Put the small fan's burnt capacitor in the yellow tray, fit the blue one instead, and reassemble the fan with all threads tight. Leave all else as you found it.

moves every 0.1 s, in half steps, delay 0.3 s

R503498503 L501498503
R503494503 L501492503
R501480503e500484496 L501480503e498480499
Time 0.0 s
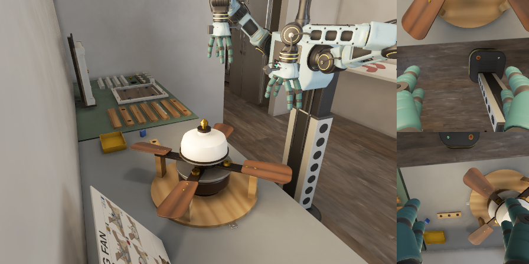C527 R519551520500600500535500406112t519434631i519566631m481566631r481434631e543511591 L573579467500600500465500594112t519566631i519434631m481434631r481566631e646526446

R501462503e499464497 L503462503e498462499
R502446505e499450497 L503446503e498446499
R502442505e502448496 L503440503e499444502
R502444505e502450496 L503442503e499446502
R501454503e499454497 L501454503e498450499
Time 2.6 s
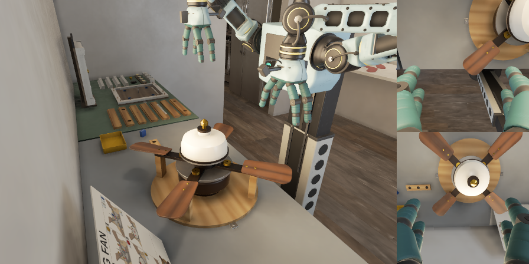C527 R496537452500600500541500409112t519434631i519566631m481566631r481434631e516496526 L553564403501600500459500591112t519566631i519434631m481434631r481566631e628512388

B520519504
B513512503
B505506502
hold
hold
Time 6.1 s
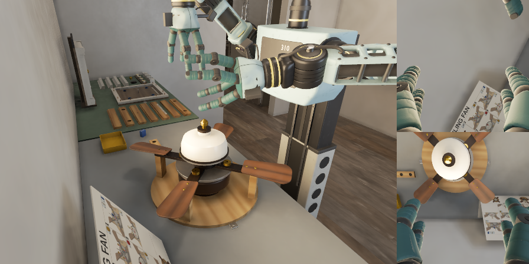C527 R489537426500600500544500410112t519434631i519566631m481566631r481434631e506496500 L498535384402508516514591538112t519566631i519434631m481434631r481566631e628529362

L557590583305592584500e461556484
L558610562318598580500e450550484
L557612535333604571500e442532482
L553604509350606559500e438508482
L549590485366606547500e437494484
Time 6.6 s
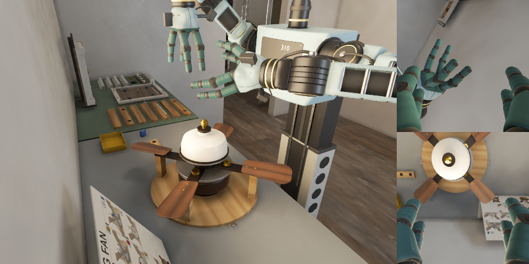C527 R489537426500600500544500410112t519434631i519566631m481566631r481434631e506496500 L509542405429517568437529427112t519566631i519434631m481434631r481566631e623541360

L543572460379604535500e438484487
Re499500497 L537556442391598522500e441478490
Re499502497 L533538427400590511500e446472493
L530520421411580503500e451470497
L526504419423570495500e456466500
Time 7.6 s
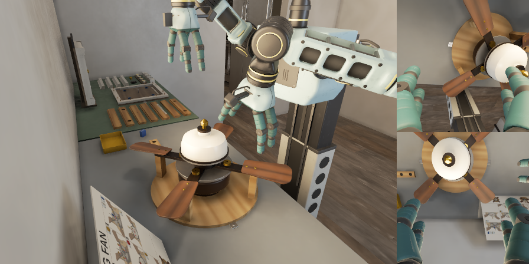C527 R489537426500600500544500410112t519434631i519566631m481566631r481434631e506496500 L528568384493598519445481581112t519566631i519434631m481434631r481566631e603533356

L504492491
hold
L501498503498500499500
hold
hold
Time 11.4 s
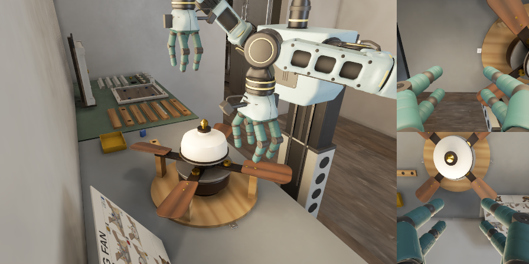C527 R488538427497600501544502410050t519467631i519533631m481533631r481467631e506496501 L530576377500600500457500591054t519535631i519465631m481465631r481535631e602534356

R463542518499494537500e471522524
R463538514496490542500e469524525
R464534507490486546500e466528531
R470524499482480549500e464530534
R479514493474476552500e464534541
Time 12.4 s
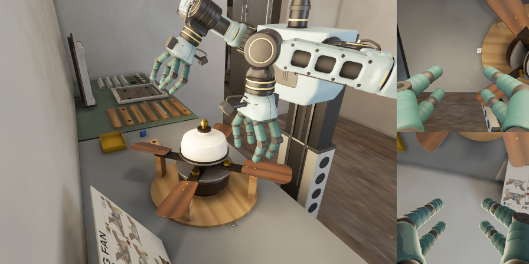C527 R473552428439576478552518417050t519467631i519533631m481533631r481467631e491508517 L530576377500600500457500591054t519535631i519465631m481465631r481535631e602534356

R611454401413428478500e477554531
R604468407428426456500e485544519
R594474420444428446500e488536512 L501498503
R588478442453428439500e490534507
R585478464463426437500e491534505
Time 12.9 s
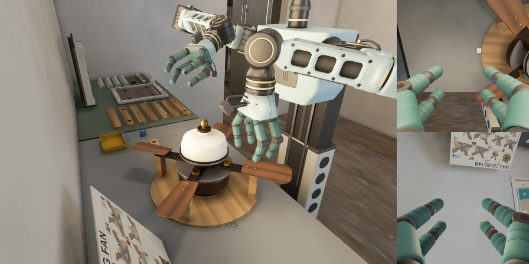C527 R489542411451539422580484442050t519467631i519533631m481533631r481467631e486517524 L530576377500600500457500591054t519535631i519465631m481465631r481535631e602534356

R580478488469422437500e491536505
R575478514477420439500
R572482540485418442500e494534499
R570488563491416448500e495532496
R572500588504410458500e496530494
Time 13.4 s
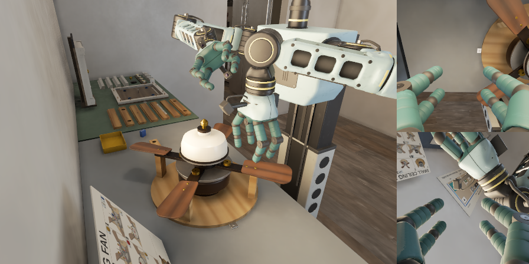C527 R511536397516513402576435503050t519467631i519533631m481533631r481467631e484524525 L530576377500600500457500591054t519535631i519465631m481465631r481535631e602534356

R580522614524402471500e499518488
R584558633551402495500e500508485
R573592634572414524500e501500487
R545612618583438549500e502494486
R511616595586462566500e503488484
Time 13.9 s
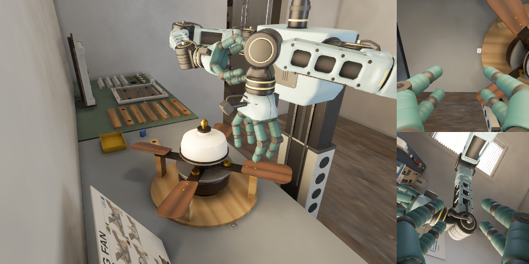C527 R530534413575495434529413540050t519467631i519533631m481533631r481467631e482531526 L530576377500600500457500591054t519535631i519465631m481465631r481535631e602534356

R479610574580484574500e504484482
R454598558572502579500e504482486
R433582544562516581500e504484486
R421566534551526581500e505482485
R415548523542534576500e504486486
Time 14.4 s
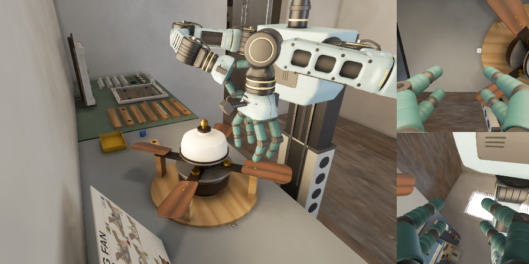C527 R539559439586548484548412498050t519467631i519533631m481533631r481467631e483530524 L530575377500600500457500591054t519535631i519465631m481465631r481535631e602534356

R414532515531538571500e504484491
R418520511523540565500e504486491
R424508507515538559500e503488493
R433500502508534550500e503490495
R445494501505530542500e503490495
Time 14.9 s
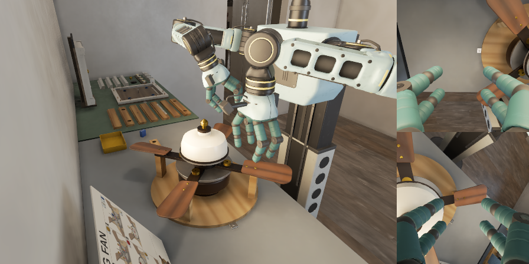C527 R521575447542591499582461457050t519467631i519533631m481533631r481467631e483527522 L530576377500600500457500591054t519535631i519465631m481465631r481535631e602534356

R455494502503526532500e502492496
R469492501500520524500e502494496
R482494501e502496496
R493496501499504506500e501498498
hold
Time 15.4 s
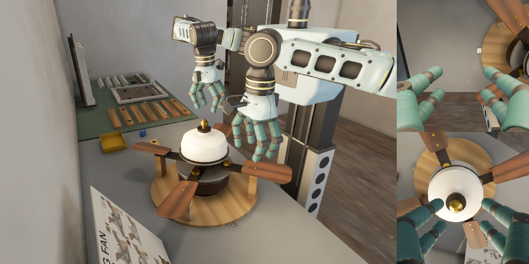C527 R505576447506600501575495434050t519467631i519533631m481533631r481467631e484525522 L530576377500600500457500591054t519535631i519465631m481465631r481535631e602534356

hold
hold
R503518503500508500500t500512500i500488500m500488500r500512500
R502538505499516502500
R500550504499520502500t500512500i500488500m500488500r500512500
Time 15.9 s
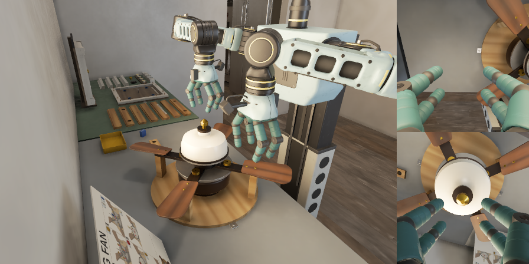C527 R502576447500600500572500431050t519467631i519533631m481533631r481467631e484524521 L530576377500600500457500591054t519535631i519465631m481465631r481535631e602534356

R500552504500520500500t500504499i500494499m500494499r500506499
R501548503500516500500t500503500i500496500m500496500r500504500
R501542503t500505498i500494498m500494498r500506498
R501534503t500501500i500499500m500499500r500501500
R503528503
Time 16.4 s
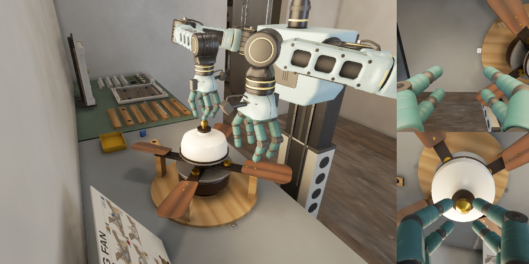C527 R502586447500600500562500422025t519479631i519520631m481520631r481480631e483528521 L530576377500600500457500591054t519535631i519465631m481465631r481535631e602534356

R503516503
hold
hold
hold
Rt500505500i500496500m500496500r500504500
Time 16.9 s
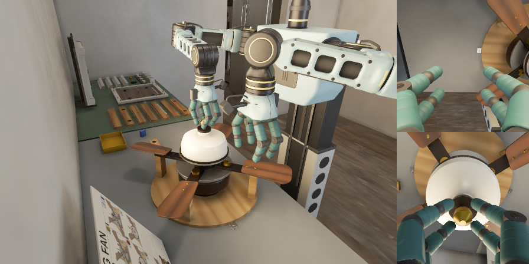C527 R503592447500600500561500421022t519481631i519519631m481519631r481481631e483531521 L530576377500600500457500591054t519535631i519465631m481465631r481535631e602534356

hold
Rt500505500i500496500m500496500r500504500
Rt500505500i500496500m500496500r500504500
Rt500505500i500496500m500496500r500504500
Rt500505500i500496500m500496500r500504500
Rt500505500i500496500m500496500r500504500
R501500503500494500500t500505500i500496500m500496500r500504500
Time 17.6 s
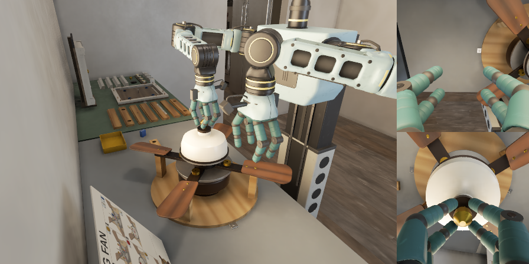C527 R503592447500600500561500421011t519487631i519514631m481514631r481486631e483531521 L530576377500600500457500591054t519535631i519465631m481465631r481535631e602534356

R501500503500456500500t500505500i500496500m500495500r500505500
R499498502500412500500i500496500m500500501r500499500
R501498503500384500500i500495500m500501500r500499500
R501498503500374500500t500503498i500495498m500495498r500506498
R501500503500372500500t500511494i500483491m500482491r500519491
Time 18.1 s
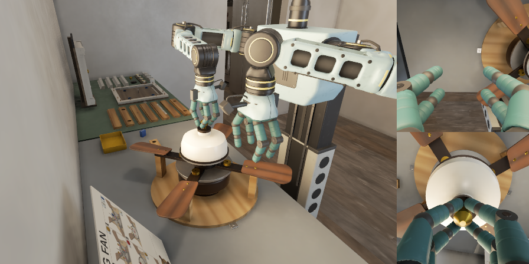C527 R503592447500600500568500427000t519494631i519509631m481510631r481490631e483531521 L530576377500600500457500591054t519535631i519465631m481465631r481535631e602534356

R501500503500372500500t500518489i500474483m500472483r500529483
R501498503500372500500t500520488i500471480m500472481r500529481
R500498504500372500500m500473482
R500498504500372500500r500527482
R501498503500372500500m500474483
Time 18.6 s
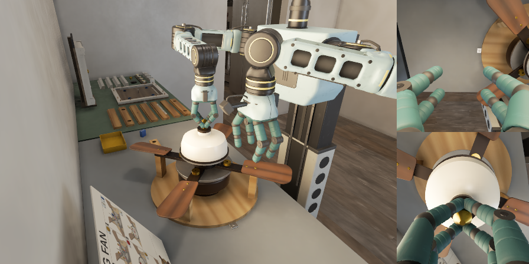C527 R502592447500600500599500514000t519497630i519507631m481505630r481494630e483533521 L530576377500600500457500591054t519535631i519465631m481465631r481535631e602534356

R501498503498372499500
R501498503498372499500e500500500
R501498503498372499500t499518489
R501498503499372502500
R501498503499372502500
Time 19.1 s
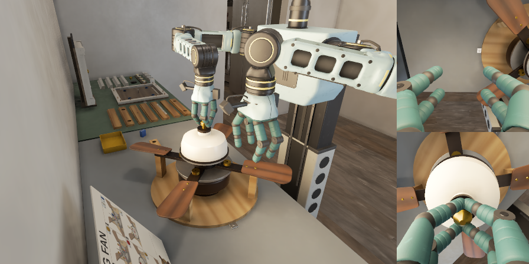C527 R502592447500600500531500595000t519497630i519507631m481504629r481494630e483534521 L530576377500600500457500591054t519535631i519465631m481465631r481535631e602534356

R501498503500372500500
R501498503500372500500
R501498503500372500500
R501498503498372499500
R501498503498372499500
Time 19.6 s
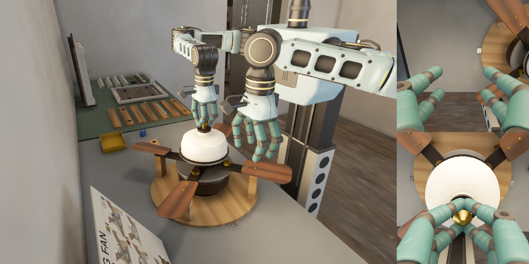C527 R502592447500600500435500576000t519497630i519507631m481504629r481494630e483535521 L530576377500600500457500591054t519535631i519465631m481465631r481535631e602534356

R503498503500372500500
R503498503500372500500
R503498503500372500500e501494498
R503498503500372500500
R503498503500372500500
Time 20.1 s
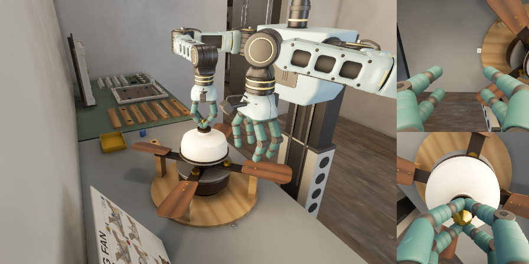C527 R502592447500600500401500485000t519497630i519507631m481504629r481494630e483536521 L530576377500600500457500591054t519535631i519465631m481465631r481535631e602534356

R501498503500372500500
R501498503500372500500
R503498503500380500500
R503498503500418500500
R501498503500460500500
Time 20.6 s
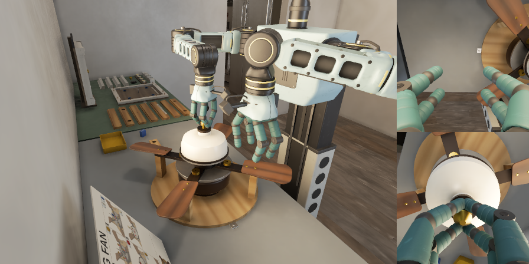C527 R502592447500600500451500413000t519497630i519507631m481504629r481494630e483536521 L530576377500600500457500591054t519535631i519465631m481465631r481535631e602534356

hold
hold
Rt499516491i500475484m500477486r500524485
Rt499515491i500476485m500478486r500523486
Rt499509495i500483490m500485492r500516491
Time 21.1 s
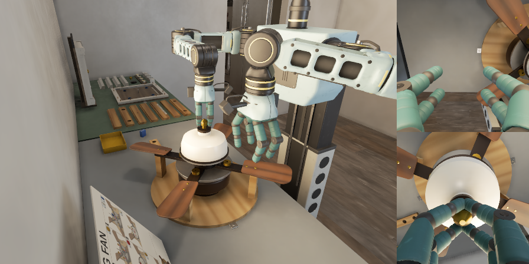C527 R502591447500600500506500400000t519497630i519507631m481504629r481494630e483536521 L530576377500600500457500591054t519535631i519465631m481465631r481535631e602534356

Rt499498499i500496497m500499498r500503498
Rt499490501i500506500m500509501r500493501
R502498505500506500500t500489501i500507500m500509501r500492501
R502498505500544500500i500507501m500508501r500492501
R500498504500588500500t500495501m500505501r500494501
R501498503500616500500t500499501m500502501r500498501
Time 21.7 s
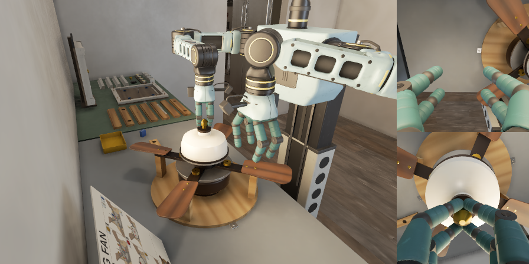C527 R502591447500600500505500400005t519489630i519510630m481510630r481490630e483536521 L530576377500600500457500591054t519535631i519465631m481465631r481535631e602534356

R501500503500626500500
R501500503500628500500t500501500
R501500503500628500500e501490498
R501498503499628502500
R501498503499628502500
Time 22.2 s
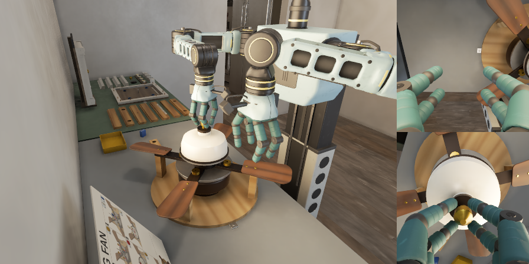C527 R502591447500600500429500430013t519485632i519514631m481515631r481485632e483536521 L530576377500600500457500591054t519535631i519465631m481465631r481535631e602534356

R501498503497628501500
R503500503498626499500
R501500503500626500500
R501500503500628500500
R501498503500628500500
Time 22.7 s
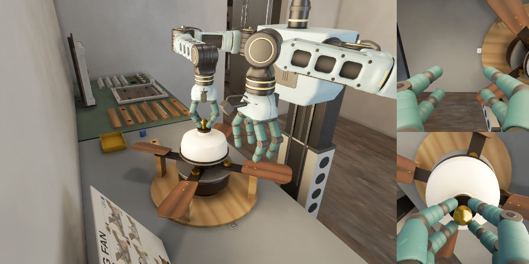C527 R502591447500600500403500523013t519486631i519514631m481515631r481485632e483535521 L530576377500600500457500591054t519535631i519465631m481465631r481535631e602534356

R503498503500628500500
R503498503500628500500
R501500503500628500500
R501500503500628500500
R501500503500628500500
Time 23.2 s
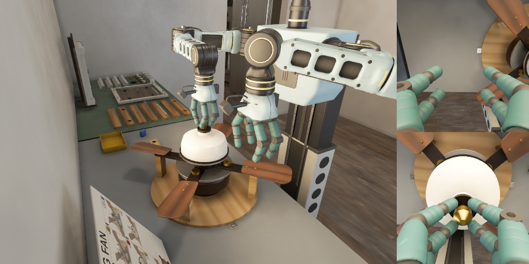C527 R502591447500600500459500591013t519486631i519514631m481515631r481485632e483535521 L530576377500600500457500591054t519535631i519465631m481465631r481535631e602534356

R500498504500628500500e502490496
R500498504500628500500
R501498503500628500500
R501500503500626500500
R501500503500626500500
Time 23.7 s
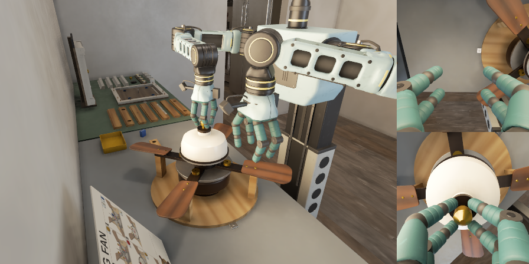C527 R502591447500600500564500577013t519486631i519514631m481515631r481485632e483533521 L530576377500600500457500591054t519535631i519465631m481465631r481535631e602534356

R501500503500628500500
R501498503500628500500
R501498503500628500500
R501498503500628500500e502490496
R501500503500620500500
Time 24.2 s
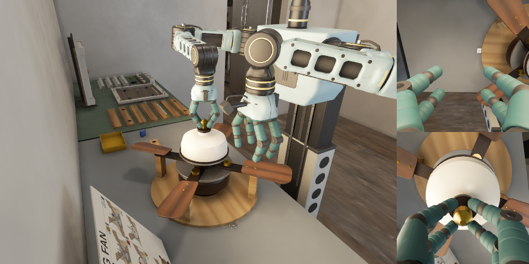C527 R502591447500600500600500496013t519486631i519514631m481515631r481485632e483533521 L530576377500600500457500591054t519535631i519465631m481465631r481535631e602534356

R501500503500582500500
R503500503498540499500
hold
hold
hold
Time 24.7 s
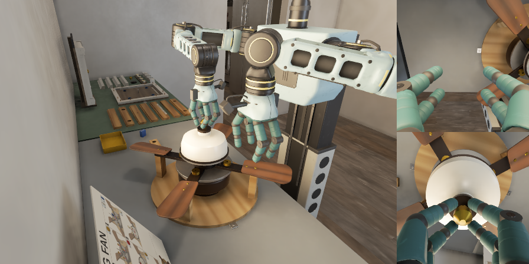C527 R502591447500600500562500421013t519486631i519514631m481515631r481485632e483531521 L530576377500600500457500591054t519535631i519465631m481465631r481535631e602534356

R501498503t500505500i500496500m500494500r500506499
hold
Rt500505500i500495500r500506500
Rt500506500i500495500m500494500r500505500
Rt500505500i500495500m500494500r500505500
R501500503500492500500i500495500r500505500
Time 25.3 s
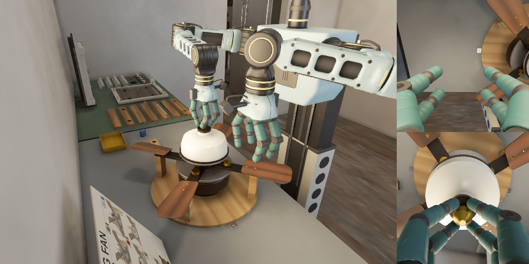C527 R502591447500600500561500421006t519490631i519512631m481510631r481490631e483531521 L530576377500600500457500591054t519535631i519465631m481465631r481535631e602534356

R501500503500454500500t500502499i500498500m500497499r500503499
R501500503500412500500t500510495i500487494m500485493r500515493
R500500504500384500500t500518491i500476486m500474485r500526485
R500498504500376500500t499522487i500469479m500469478r500532478
R502498505500374500500t499520488i500470480m500470479r500531479
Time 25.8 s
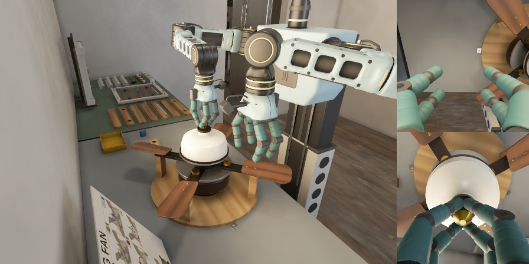C527 R502591447500600500568500427000t519494632i519508632m481507632r481493632e483531521 L530576377500600500457500591054t519535631i519465631m481465631r481535631e602534356

R503498503500372500500
R503498503499372502500
R503498503499372502500
R502498505499372502500e501496498
R500498504500372500500
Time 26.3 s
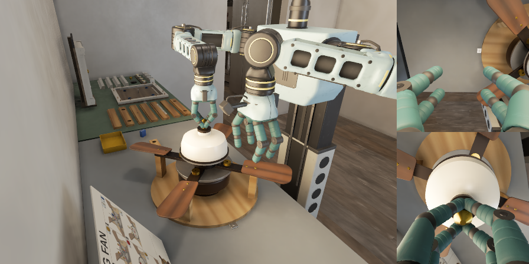C527 R502591447501600500599499514000t519497630i519507631m481504631r481494631e483533521 L530576377500600500457500591054t519535631i519465631m481465631r481535631e602534356

R501498503500372500500
R500498504500372500500
R500498504500372500500
R500498504500372500500
R501498503498372499500
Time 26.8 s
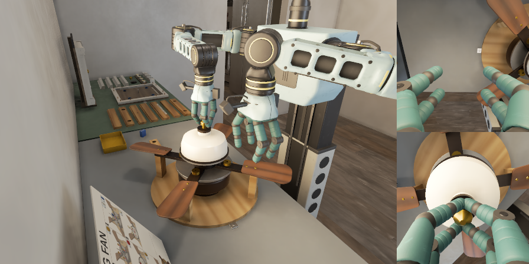C527 R502591447500600500540500592000t519497630i519507631m481504631r481494631e483533521 L530576377500600500457500591054t519535631i519465631m481465631r481535631e602534356

R500498504498372499500
R500498504498372499500
R501498503500372500500
R501498503499372502500
R501498503499372502500
